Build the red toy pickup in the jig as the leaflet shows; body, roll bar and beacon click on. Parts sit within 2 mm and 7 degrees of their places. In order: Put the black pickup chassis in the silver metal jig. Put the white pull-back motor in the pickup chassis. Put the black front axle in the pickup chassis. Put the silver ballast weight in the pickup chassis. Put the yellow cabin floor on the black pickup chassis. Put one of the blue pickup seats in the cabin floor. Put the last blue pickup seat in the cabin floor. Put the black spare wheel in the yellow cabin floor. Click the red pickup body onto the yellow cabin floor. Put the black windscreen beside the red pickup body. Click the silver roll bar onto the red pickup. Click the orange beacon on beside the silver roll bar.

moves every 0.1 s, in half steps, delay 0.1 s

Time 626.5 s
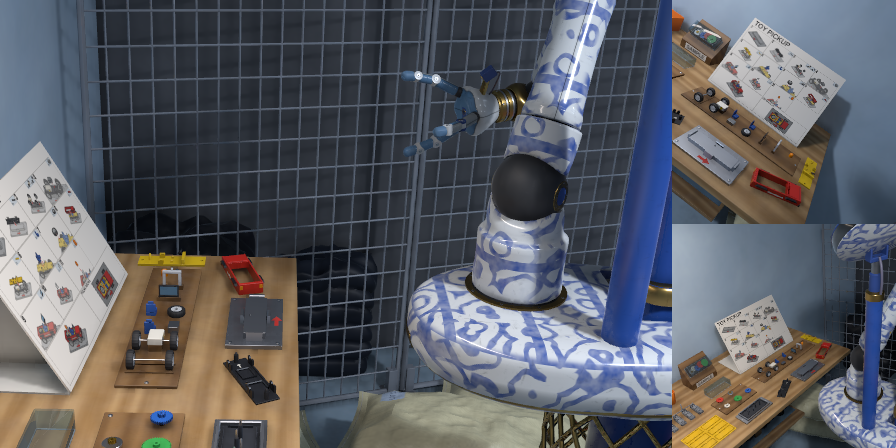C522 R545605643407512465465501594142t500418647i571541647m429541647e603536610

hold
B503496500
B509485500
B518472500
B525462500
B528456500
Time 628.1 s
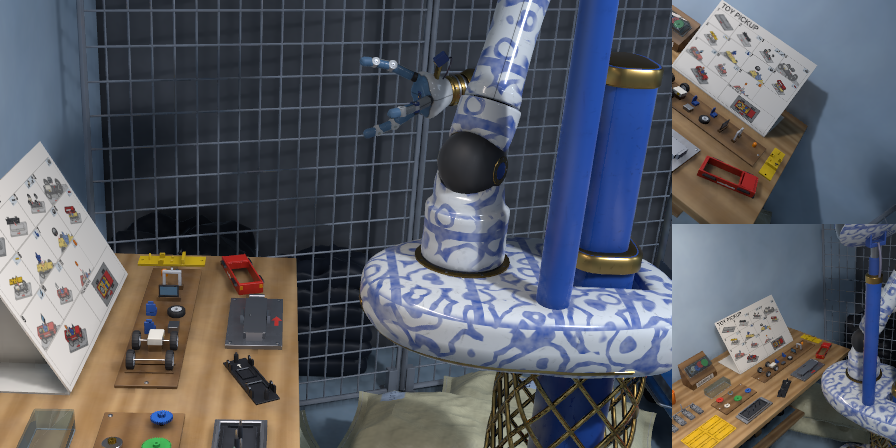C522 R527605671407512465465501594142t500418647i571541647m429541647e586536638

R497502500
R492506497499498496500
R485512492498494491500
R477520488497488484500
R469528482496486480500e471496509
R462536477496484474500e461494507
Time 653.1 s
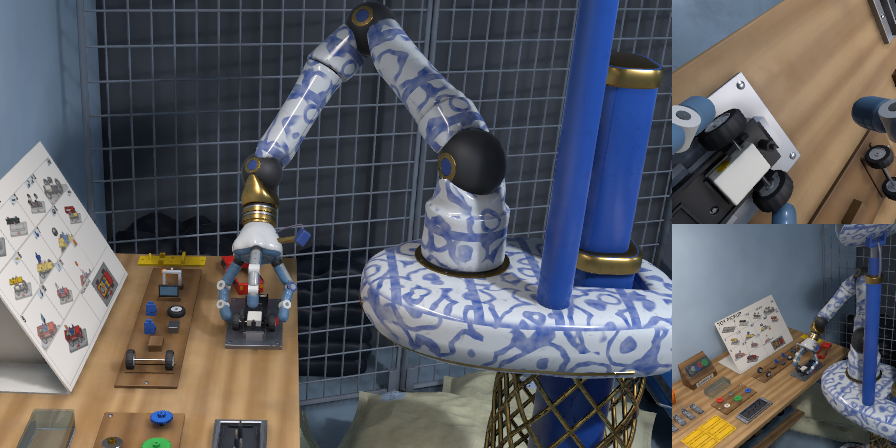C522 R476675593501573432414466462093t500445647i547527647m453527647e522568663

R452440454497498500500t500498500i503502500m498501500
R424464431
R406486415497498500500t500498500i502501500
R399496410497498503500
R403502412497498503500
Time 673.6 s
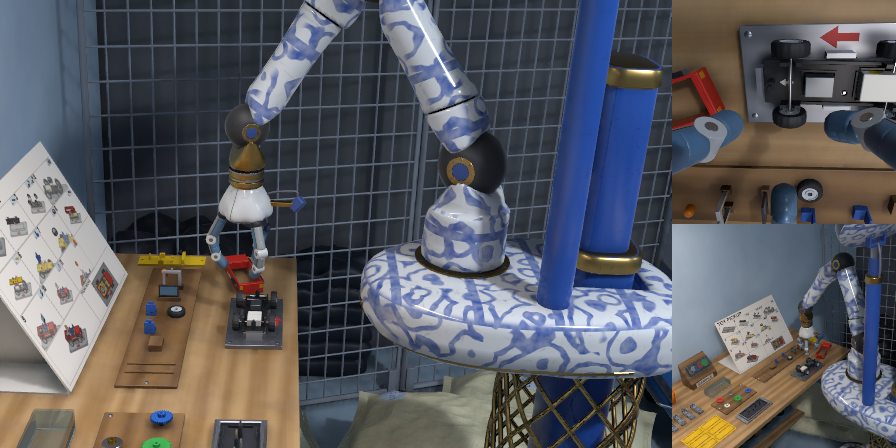C522 R469665618498600505447503415057t500463647i532518646m469518647e521539621

R469498532497574505500
R471500533497574505500
R471498530497574505500
R469498532497574505500
R469498532497574505500
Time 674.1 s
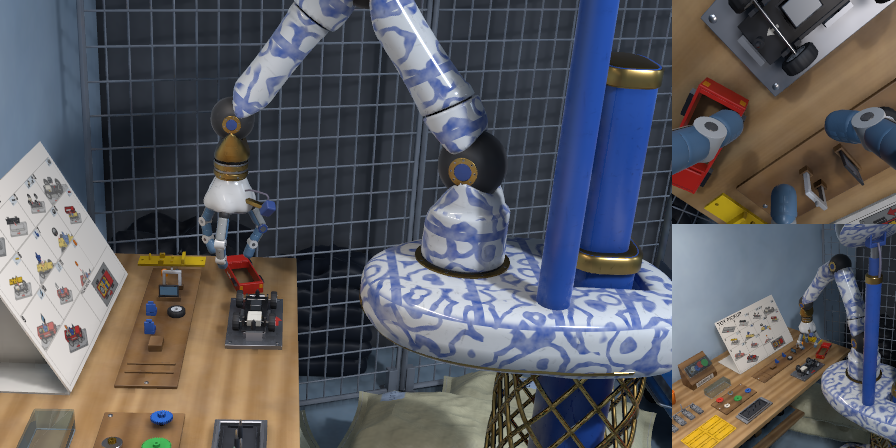C522 R461665627497600503405498468058t500463647i532518646m468518647e518541621

R469498532495574507500
R469498532495574507500
R469500532497574505500
R469500532495574504500
R471498530494574505500
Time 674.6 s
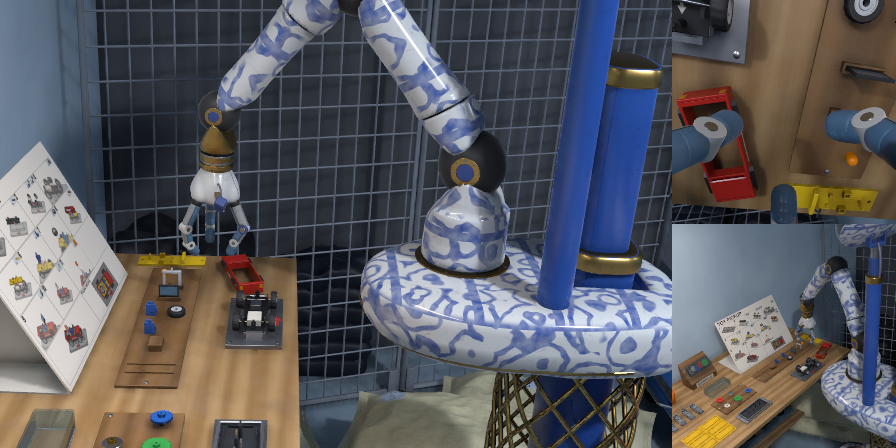C522 R452665635494600503407493536058t500463647i532518646m468518647e513544620

R471498530494574505500
R469498532494574505500
R469498532493574504500
R469498532493574504500
R469500532493574504500
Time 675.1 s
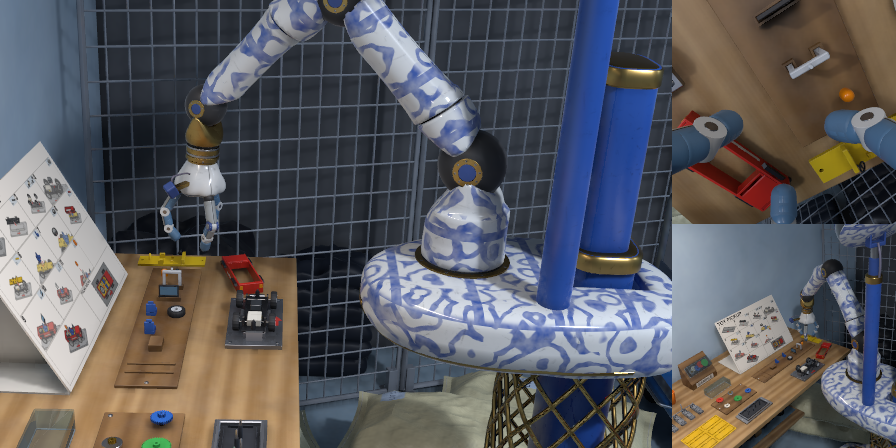C522 R444665644492600502451495587058t500463647i532518646m468518647e507548620

R469500532493574504500
R469498532493574504500
R469498532493574504500
R471498530493574504500
R469498532493574504500e482524507
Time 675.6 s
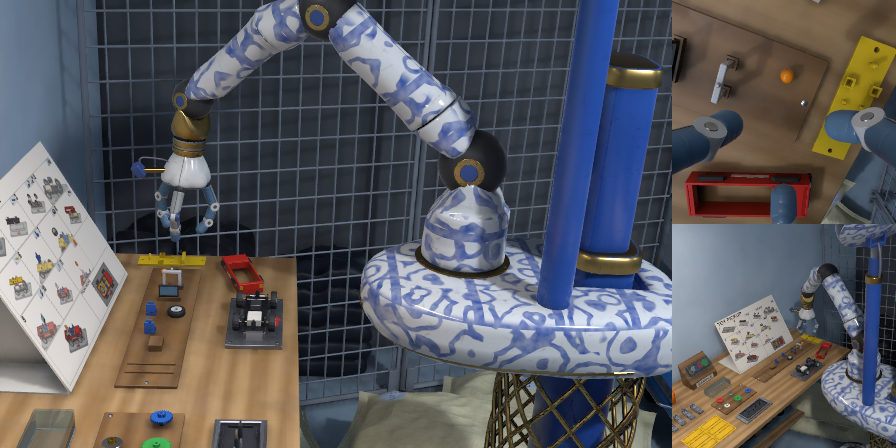C522 R436664652490600501518501598058t500463647i532518646m468518647e501555620

R471498533490574503500e482526510
R471498533490574503500e480528507
R469498532490574503500
R469500532491574502500
R471504533489574502500
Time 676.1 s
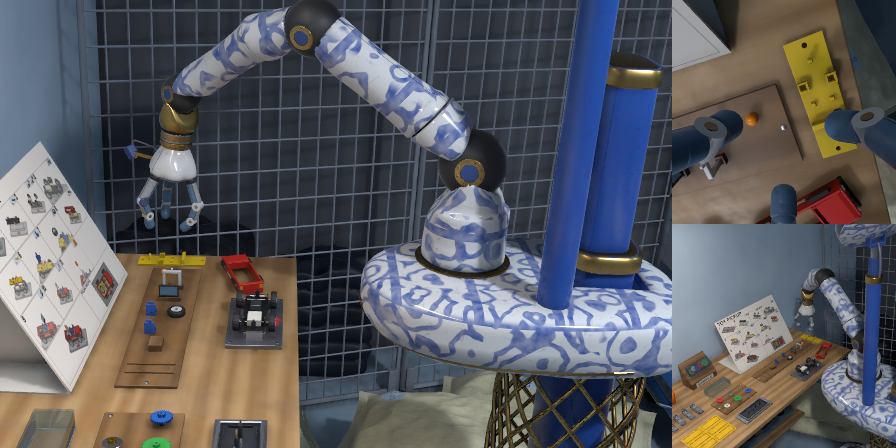C522 R428664661488599500576510564058t500463647i532518646m468518647e496562621

R471510530489570502500
R474530528491560502500
R479550521494548502500
R489556512496526501500
R497544503
